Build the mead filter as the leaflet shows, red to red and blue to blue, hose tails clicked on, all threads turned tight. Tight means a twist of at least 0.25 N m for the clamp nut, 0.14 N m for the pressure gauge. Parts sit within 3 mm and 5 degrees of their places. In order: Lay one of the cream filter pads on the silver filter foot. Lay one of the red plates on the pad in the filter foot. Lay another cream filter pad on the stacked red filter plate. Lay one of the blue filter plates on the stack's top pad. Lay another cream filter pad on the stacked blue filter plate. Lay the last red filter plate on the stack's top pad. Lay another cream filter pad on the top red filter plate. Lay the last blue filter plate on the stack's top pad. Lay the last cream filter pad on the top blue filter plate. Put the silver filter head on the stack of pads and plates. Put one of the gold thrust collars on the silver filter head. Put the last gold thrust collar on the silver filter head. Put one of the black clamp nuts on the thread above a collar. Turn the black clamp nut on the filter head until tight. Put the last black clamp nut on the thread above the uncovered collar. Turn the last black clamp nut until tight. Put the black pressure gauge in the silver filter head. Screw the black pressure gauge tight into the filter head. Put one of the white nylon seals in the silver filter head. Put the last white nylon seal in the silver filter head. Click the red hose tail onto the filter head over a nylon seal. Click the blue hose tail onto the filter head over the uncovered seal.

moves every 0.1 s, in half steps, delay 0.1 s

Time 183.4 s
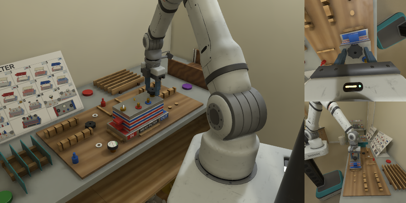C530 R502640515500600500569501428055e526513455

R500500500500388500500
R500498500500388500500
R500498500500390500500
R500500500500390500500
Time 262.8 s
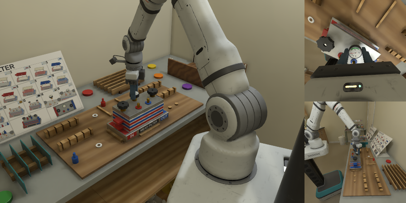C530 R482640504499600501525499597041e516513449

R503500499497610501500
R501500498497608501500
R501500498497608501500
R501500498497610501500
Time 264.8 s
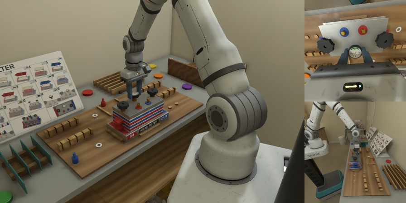C530 R483640504499600500427499431041e516513449

hold
hold
R500500500500496500510
R500500500500490500508
R500500500500468500500
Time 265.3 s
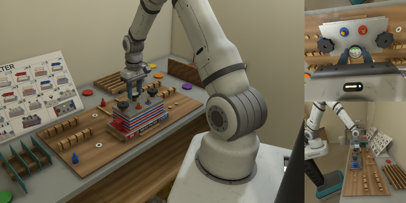C530 R483640504499600500429499430045e516513449

R500500500500444500500
R500500500500420500500
R500500500502400501500
R500498500502392501500
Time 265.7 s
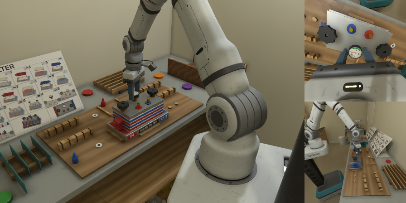C530 R482640504499600500469500405049e516513449

R501498498500392500500
R500500500500390500500
R500500500500390500500
R500500500500390500500
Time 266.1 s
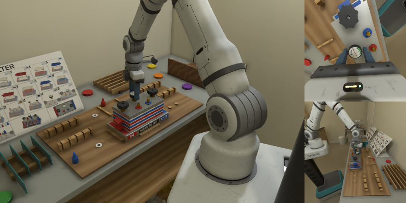C530 R482640504499600500548501412049e516513449

R500500500500392500500
R500500500500392500500
R502500501502390501500
R502498501502390501500
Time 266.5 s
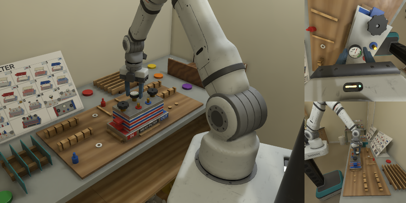C530 R482640504499600500597501475049e516513449

R500498500501390498500
R500500500501390498500
R500500500500392500500
R501500498500392500500
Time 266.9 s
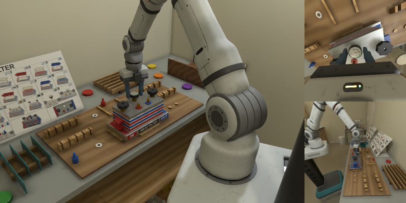C530 R483640504499600500584500554049e516513449

R500500500500390500500
R500500500500390500500
R500500500502392501500
R500500500502392501500
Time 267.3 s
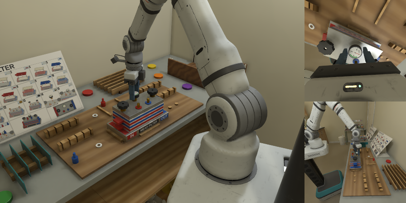C530 R483640504499600500519500598049e516513449

R500498500500390500500
R500500500501390498500
R500500500502390501500
R501500498502392501500
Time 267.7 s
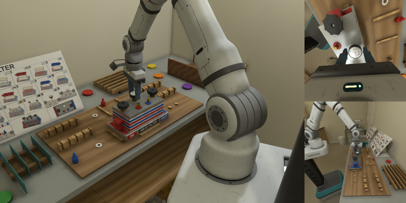C530 R482640504499600500441499581049e516513449

R500498500500392500500
R500500500500390500500
R500500500500394500500
R502500501502410501500
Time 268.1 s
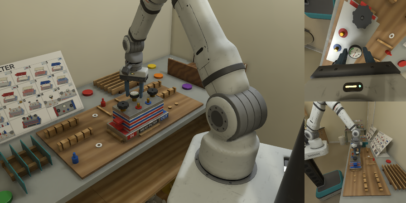C530 R482640504499600500401499513049e516513449

R500500500502430501481
R500500500500462500500
R500498500500496500500
R500500500500530500500
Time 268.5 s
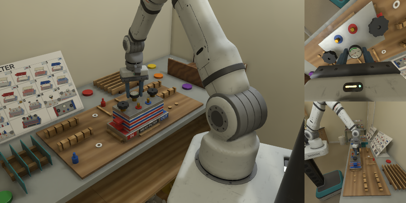C530 R482640504499600500404499472042e516513449

R500500500500556500500
R500500500500582500500
R500500500500600500500
R500500500500608500500
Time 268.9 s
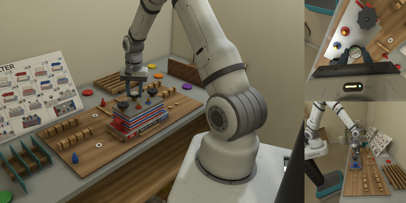C530 R482640504499600501402499520041e516513449

R500500500498610499500
R501500498497610501500
R501500498499610502500
R503500499498610499500
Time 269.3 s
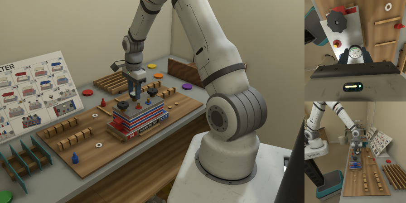C530 R482640504499600501447499585041e516513449

R503500499497610501500
R501500498499610502500
R501500498498610499500
R501500498497608501500
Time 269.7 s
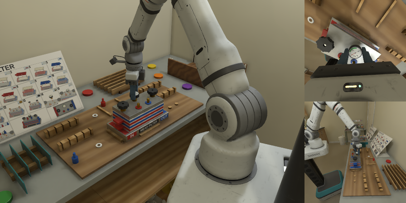C530 R482640504499600501526499597041e516513449

R501500498499608502500
R501500498497610501500
R501500498497610501500
R501500498497610501500
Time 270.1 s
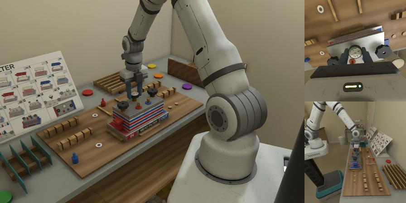C530 R482640504500600501588500547041e515513449

R501500498499610502500
R501500498499610502500
R501500498499610504500
R501500498499610504500
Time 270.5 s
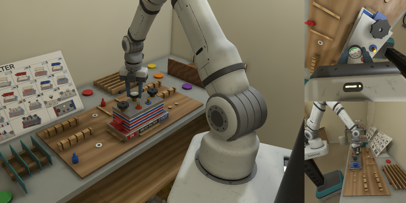C530 R483640504500600500595500468041e515513449

R501500498499608502500
R501500498499608502500
R501500498501610503500
R501500498501610503500
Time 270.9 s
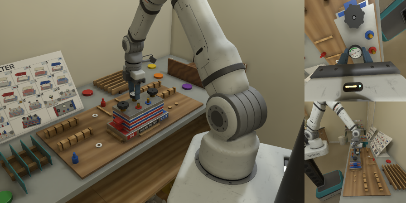C530 R483640504500600500542500409041e515513449

R501500498501610503500
R501500498501610503500
R500500500500606500500
R500500500500592500500
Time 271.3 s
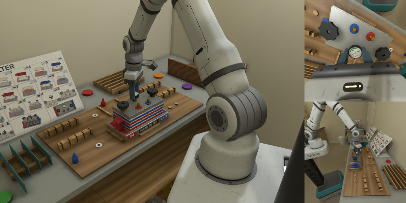C530 R483640504499600500462500407041e516513449

R500500500500572500500
R500500500500540500500
hold
hold
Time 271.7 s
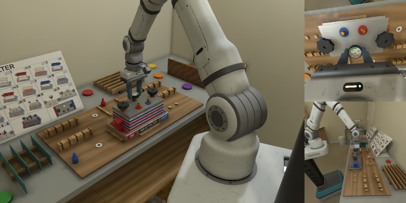C530 R483640504499600500427499432041e516513449

R500498500500498500510
R500498500500490500508
R500498500500470500500
R501500498500446500500
R500500500500422500500
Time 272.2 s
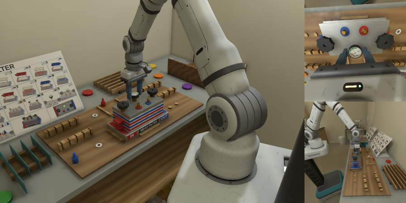C530 R482640504499600500434499424049e516513449

R500500500500406500500
R500500500502398501500
R500500500502396501500
R500500500500396500500
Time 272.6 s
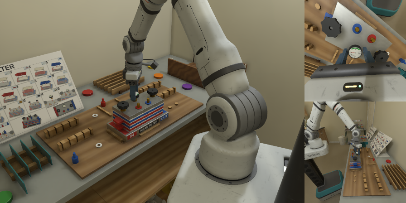C530 R482640504499600500495500400049e516513449

R500500500500396500500
R500500500500396500500
R500498500500398500500
R500498500500412500500
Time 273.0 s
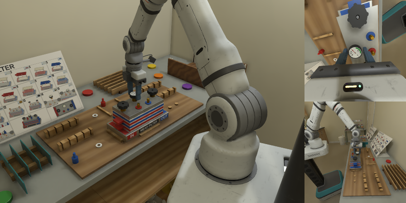C530 R482640504499600500566501425049e516513449

R502500501500434500481
R502500501500466500500
R501500498500496500500
R501500498500526500500
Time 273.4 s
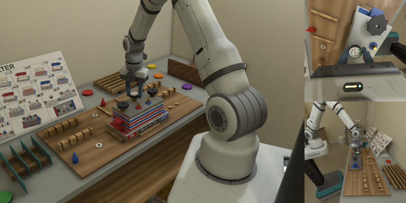C530 R482640504499600500594501465042e516513449

R501500498500550500500
R501500498500574500500
R501500498500588500500
R501500498500596500500
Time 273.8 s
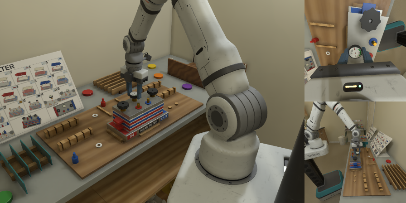C530 R482640504499600500577501436041e516513449

R501500498498594499500
R501500498498580499500
R501500498500562500500
R501500498500536500500
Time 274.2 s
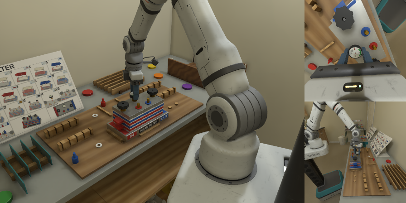C530 R483640504499600501521501402041e516513449

hold
hold
R501500498498512499500
R501500498498524499500
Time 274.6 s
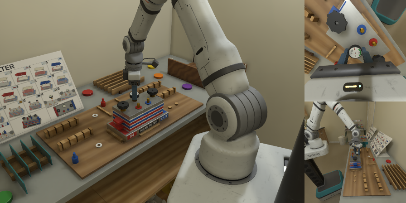C530 R483640504499600501506501400041e516513449

R501500498500534500500
R501500498499540502500
R501500498497544501500
R501500498498544499500
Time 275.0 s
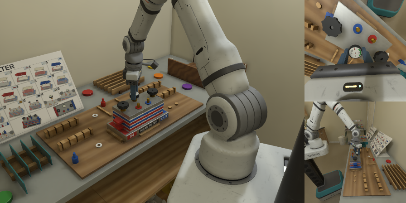C530 R483640504499600501483501401041e516513449

R501500498500538500500
R500500500500532500500
hold
R500500500500510500500
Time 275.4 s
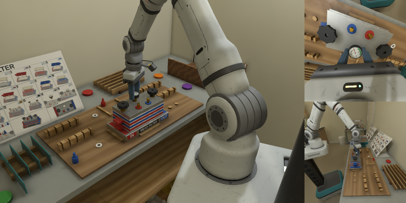C530 R483640504499600500459500409041e516513449

hold
hold
R500500500500506500513
hold
hold
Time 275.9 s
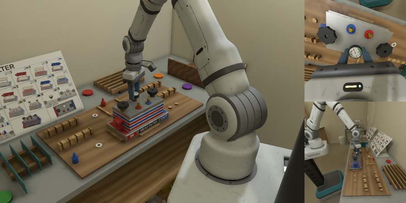C530 R483640504499600500457500410041e516513449

hold
hold
hold
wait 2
R500492500
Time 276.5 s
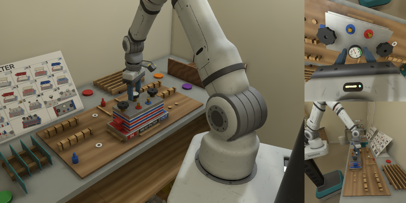C530 R483640504499600500455500411053e515513449

R498484499
R491474501500494500500
R480466503500488500496
R460470509500478500500
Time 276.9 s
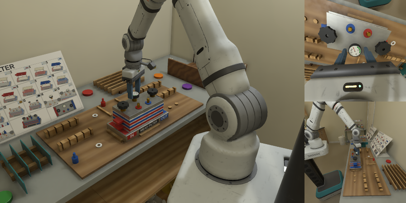C530 R482637504499600500456500410053e516512448

R447482510500470500493
R442496512500464500500
R442504512500462500497
R444514511500464500500
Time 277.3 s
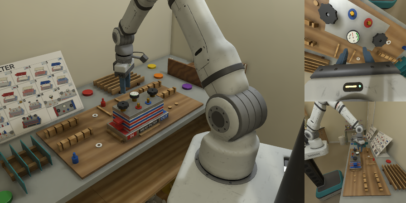C530 R471633506499600500476500403046e512513447

R446520512500464500500
R450526513499462502500
R452530514499464502500
R453536512500464500500
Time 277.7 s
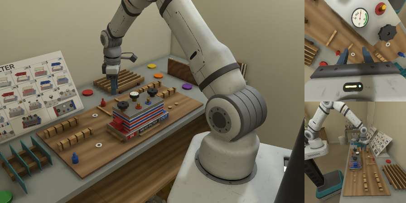C530 R460637509499600500504500400043e505521450

R453540512502462501497
R455540513502464501500
R455540513500464500500
R455542511500464500500
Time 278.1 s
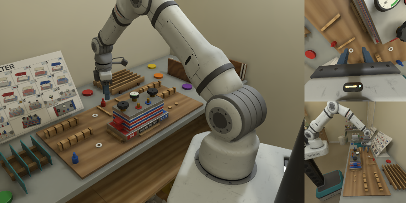C530 R450645512499600500531500405040e498530454

R455542511500464500500
R455538511501464503500
R458538510501466503500
R467536507500474500500
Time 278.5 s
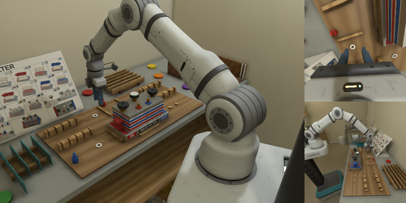C530 R440654514499600500556500417040e491542457

R481532506500484500500
R492522503
R497512501
hold
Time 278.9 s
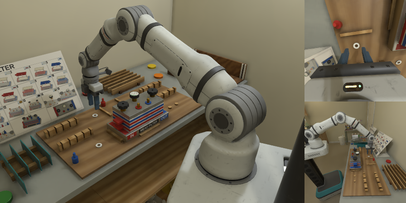C530 R435661516499600500566500425040e488550458

hold
hold
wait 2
R501506498
R501514496
